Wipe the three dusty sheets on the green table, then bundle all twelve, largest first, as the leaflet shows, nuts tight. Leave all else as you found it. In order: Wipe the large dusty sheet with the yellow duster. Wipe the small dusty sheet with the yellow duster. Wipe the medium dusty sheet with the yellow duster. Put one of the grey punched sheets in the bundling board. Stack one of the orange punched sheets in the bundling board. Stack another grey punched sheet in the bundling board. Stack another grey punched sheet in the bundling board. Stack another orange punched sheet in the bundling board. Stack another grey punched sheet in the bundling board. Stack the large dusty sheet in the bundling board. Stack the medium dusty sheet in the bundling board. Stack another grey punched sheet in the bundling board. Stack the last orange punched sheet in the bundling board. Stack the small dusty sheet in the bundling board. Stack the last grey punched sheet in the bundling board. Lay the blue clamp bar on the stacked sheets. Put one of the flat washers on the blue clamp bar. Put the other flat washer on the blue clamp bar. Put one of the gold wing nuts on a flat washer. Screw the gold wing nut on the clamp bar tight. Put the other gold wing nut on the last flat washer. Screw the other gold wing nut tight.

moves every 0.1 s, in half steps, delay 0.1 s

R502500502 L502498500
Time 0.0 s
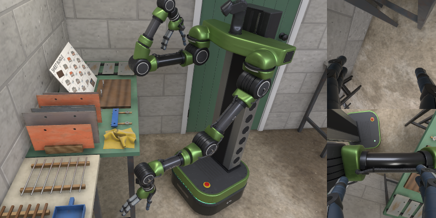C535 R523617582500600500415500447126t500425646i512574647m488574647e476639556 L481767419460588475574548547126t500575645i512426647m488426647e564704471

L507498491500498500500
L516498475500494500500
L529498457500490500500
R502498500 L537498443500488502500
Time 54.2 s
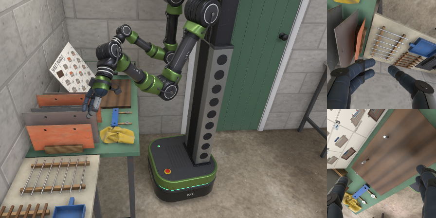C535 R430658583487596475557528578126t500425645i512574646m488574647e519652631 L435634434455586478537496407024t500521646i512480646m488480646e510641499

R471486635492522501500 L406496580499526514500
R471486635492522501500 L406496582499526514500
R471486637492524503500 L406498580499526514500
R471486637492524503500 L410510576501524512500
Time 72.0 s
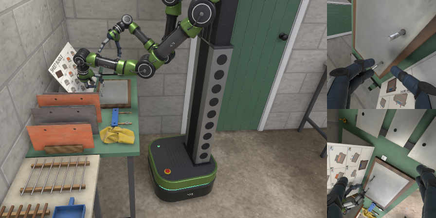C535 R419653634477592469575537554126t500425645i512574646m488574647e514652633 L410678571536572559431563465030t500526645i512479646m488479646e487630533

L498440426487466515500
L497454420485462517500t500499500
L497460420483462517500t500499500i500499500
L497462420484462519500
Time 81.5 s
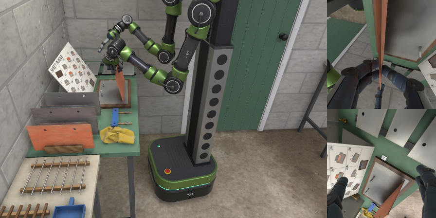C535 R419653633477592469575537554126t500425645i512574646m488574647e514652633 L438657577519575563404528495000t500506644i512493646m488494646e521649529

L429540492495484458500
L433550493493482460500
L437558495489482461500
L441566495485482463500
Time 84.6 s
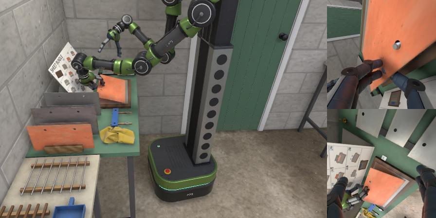C535 R419653634477592469575537554126t500425645i512574646m488574647e514652633 L414682574549563560441575469000t500509646i512494646m488495645e483626533

L508516501t500501500i500499500m500498500
L508516501t500502499i500497500m500496500
L504514500499500506500t500501498i500495500m500495500
L498510496497500512500t500505498i500490500m500491500
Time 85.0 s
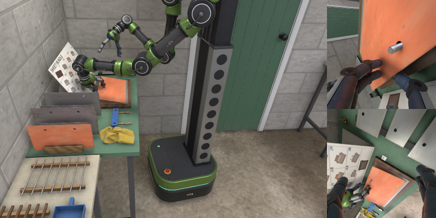C535 R419653634477592469575537554126t500425645i512574646m488574647e514652633 L415685574549563560441575469005t500515647i512493646m488494645e483627534

L487504493498500522500t500509498i500487500m500487501
L481496492496500530500t500509499i500489501m500488502
L481478492496500528500t500506499
L485452489496500522500t500503499m500496501
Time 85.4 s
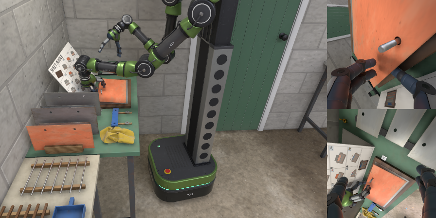C535 R419653634477592469575537554126t500425645i512574646m488574647e514652633 L413687574542568560434568469025t500524645i512481646m488483646e487630533

L492420481497494514500t500499499m500498500
L497400466495488510500t500497500i500499500
L499404438491478513500t500496501
L501420414487470515500
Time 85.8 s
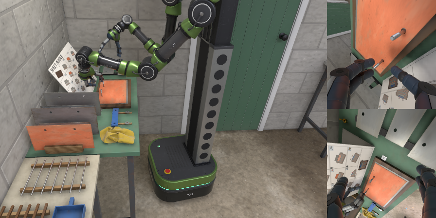C535 R419653634477592469575537554126t500425645i512574646m488574647e514652633 L410673570531575559428558463030t500526645i512479647m488479647e490633532

L499436396485462517500
L501444390485460517500
L501448388485460517500
L503450387483460517500
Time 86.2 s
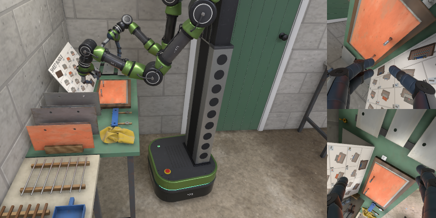C535 R419653633477592469575537554126t500425645i512574646m488574647e514652633 L409663555512581557431548446028t500523646i512478647m488478647e496637527

L503452387483460517500
L503454389483460517500
L503456387484460519500
L503458387484460519500
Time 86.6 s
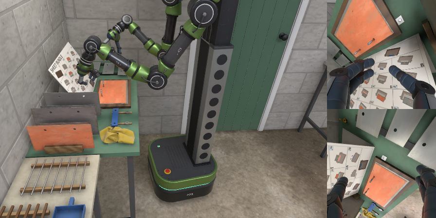C535 R419653633477592469575537554126t500425645i512574646m488574647e514652633 L408654533487587548444534424028t500523646i512478647m488478647e501640523

L503460387484458519500
L501462388483458517500
L501466388483458517500
L501468390484460519500
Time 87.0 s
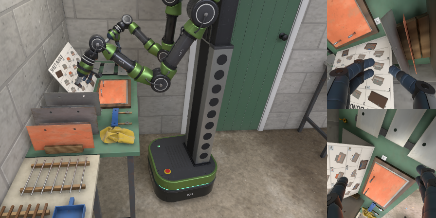C535 R419653633477592469575537554126t500425645i512574646m488574647e514652633 L408647513467588534462520410028t500523646i512478647m488478647e504642519

L499470390484460519500
L497474390484460519500
L495478390484458519500
L495482390484458519500
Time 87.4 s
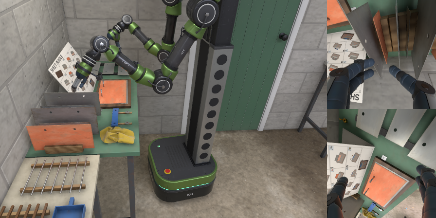C535 R419653633477592469575537554126t500425645i512574646m488574647e514652633 L407643493451586516483509402028t500523646i512478647m488478647e506643516

L491488392484458519500
R502498498 L492496398483462517500
R503494488500500502500 L494522426487472513500
R506490477 L499546458493484509500
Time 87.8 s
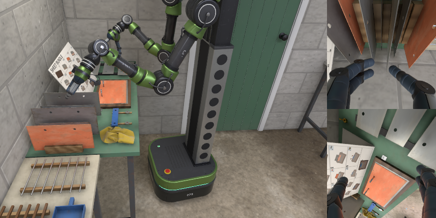C535 R419653633476592469575537554126t500425645i512574646m488574647e514652633 L404641475441580495506499400028t500523646i512478647m488478647e507643514

R506492477 L501544484
hold
hold
hold
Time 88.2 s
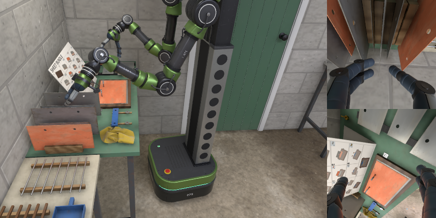C535 R419652630476592469575538554126t500425645i512574646m488574647e515652632 L404647471439579491511497401028t500523646i512478647m488478647e510644514

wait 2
R502498500
L498508500t500495500i500505500m500505500
L490524499
L484540497t500494500i500505500m500505500
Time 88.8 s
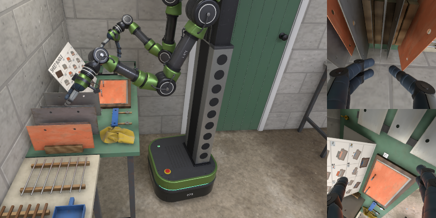C535 R419652630476592469575538554126t500425645i512574646m488574647e515652632 L404648471439579491511497401026t500522646i512479647m488479647e510644514

L478546498500498500500t500497499i500502499m500502499
L478550498t500490496i500508497m500508497
L478548498t500497499i500503500m500502500
L484538497500500500500t500492498i500506499m500505499
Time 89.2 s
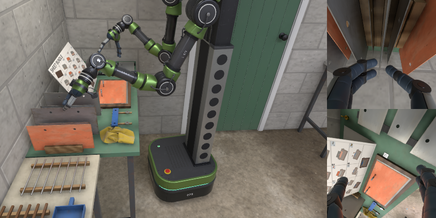C535 R419652630476592469575538554126t500425645i512574646m488574647e515652632 L400655471439579491511497401013t500515645i512485646m488485646e510644514

Lt500490496i500508498m500507498
Lt500504502i500498501m500498501
L502500500
Lt500510504i500494502m500494502
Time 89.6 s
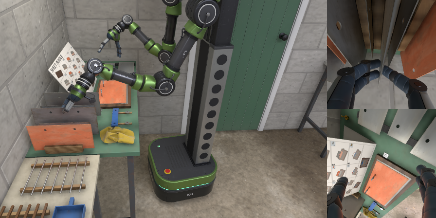C535 R419652630476592469575538554126t500425645i512574646m488574647e515652632 L398660470439579491511497401000t500507642i512490645m488490644e509644514

Lt500504501i500497501m500497501
Lt500496500i500504500m500503500
Lm500504500
Lt500495500i500505500m500505500
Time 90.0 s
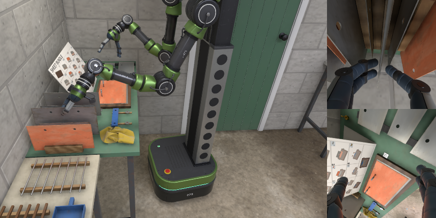C535 R419652630476592469575538554126t500425645i512574646m488574647e515652632 L398660470439579491511497401013t500515646i512486647m488485646e509644514

Lt500495500i500505500m500504500
Lt500495500i500505500m500505500
Lt500495500i500505500m500505500
Lt500500499i500501500m500505500
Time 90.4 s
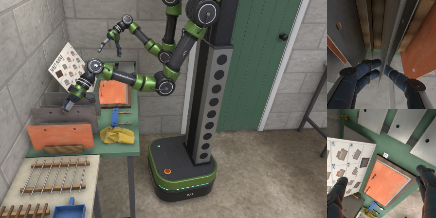C535 R419652630476592469575538554126t500425645i512574646m488574647e515652632 L398660470439579491511497401002t500510646i512491647m488490646e509644514

Lt500493497i500506497m500504498
L502494500t500480489i500516492m500513493
L502474500t500469480i500524486m500521487
L502446500t500468477i500526484m500524485
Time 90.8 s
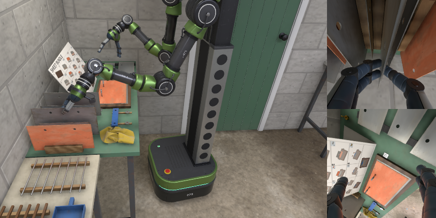C535 R419652630476592469575538554126t500425645i512574646m488574647e515652632 L398660470440579491511497401000t500507645i512493647m488493646e509644514

L504416500t500469478i500527484
L512394503t500470479m500524486
L523384514498506502500
L532378527498512504500
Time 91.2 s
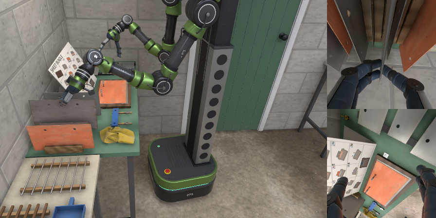C535 R419652630476592469575538554126t500425645i512574646m488574647e515652632 L399647470439579491511497401000t500506644i512493646m488493646e506642513

L539378539498518504500
L542378547499520506500
L544382553497524506500
L545386558497526506500
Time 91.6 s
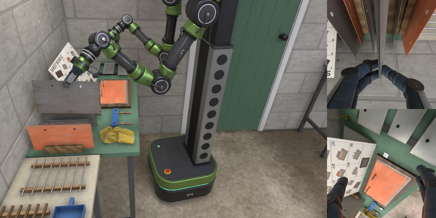C535 R419652630476592469575538554126t500425645i512574646m488574647e515652632 L405627477437577496502496400000t500506644i512493646m488494646e504641513

L546394568497530506500
L545402581497534506500
L544420593496540504500
L542438601496544504500
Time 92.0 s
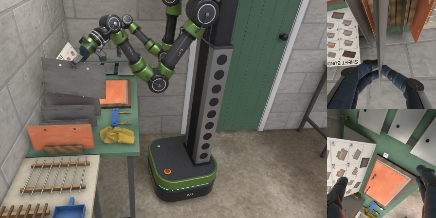C535 R419652630476592469575538554126t500425645i512574646m488574647e515652632 L411612487434575504487494401000t500506644i512493646m488493646e501640514

L539462607496546502500
L535484609496546502500
L533506612496546500500
L531522612496546498500
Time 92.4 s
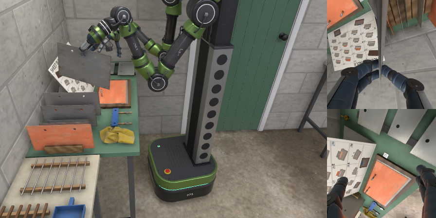C535 R419652630476592469575538554126t500425645i512574646m488574647e515652632 L417604505436574519462491408000t500506644i512493646m488493646e501640517

L531536610496548498500
L531546608498548498500
L533554606498546496500
L537560605500546496500
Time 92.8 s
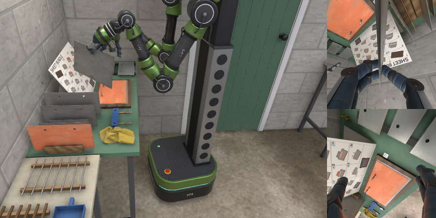C535 R419652630476592469575538554126t500425645i512574646m488574647e515652632 L423612527446576536436490424000t500506644i512493646m488494646e508644522

L539562603500546494500
L540564601500546494500
L544566599500546494500
L548566598501546494500
